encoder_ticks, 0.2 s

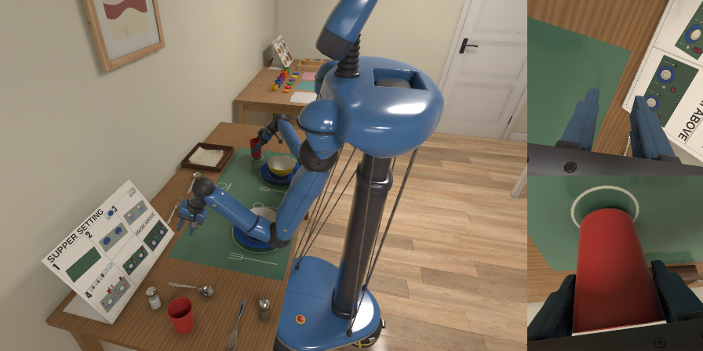R joints 51 14 99 38 -92 -58, 493 -514 835, 65 17 -75, -25 97 0, 76. L joints 7 12 121 1 -108 -86, 540 270 892, 42 4 -91, 89 17 42, 35. Torso joints 591. Base. Camera 35 1026 1719, 21 -80 -56, -97 -25 -1
2632,2206,3174,2475,1000,1393,76,2129,2182,3421,2059,824,1067,35,591,0,0,2048

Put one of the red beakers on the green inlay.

2636,2203,3171,2476,1002,1386,72,2129,2182,3421,2059,824,1067,35,591,0,0,2048
